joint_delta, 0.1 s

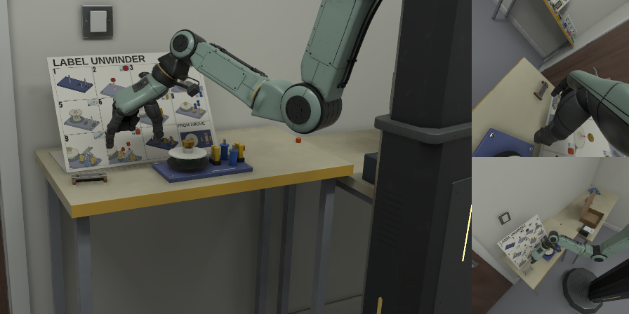R joints -14 9 101 24 -77 -62, 584 211 945, 27 -9 -96, 30 96 0, 64, tips 20 0 149, 19 113 150, 8 52 90, -13 49 79. Torso joints 771. Base. Camera -688 893 1372, 75 -59 -31, -61 -79 4

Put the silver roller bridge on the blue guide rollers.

R440533426468573547501t500499500i500499500m500500500r500500500 B500500500
